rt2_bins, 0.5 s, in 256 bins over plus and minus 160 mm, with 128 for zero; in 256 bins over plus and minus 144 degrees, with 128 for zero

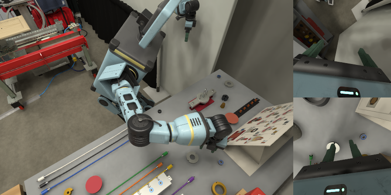R 547 -418 75, -1 0 -100, 100 -10 -1, 44. L 338 383 178, 0 -1 -100, 0 100 -1, 110. Base. Camera 388 -827 884, -20 61 -77, 96 27 -4

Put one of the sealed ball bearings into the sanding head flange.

0 183 108 105 128 128 96 154 128 128 128 128 128 128 0 128 128 128
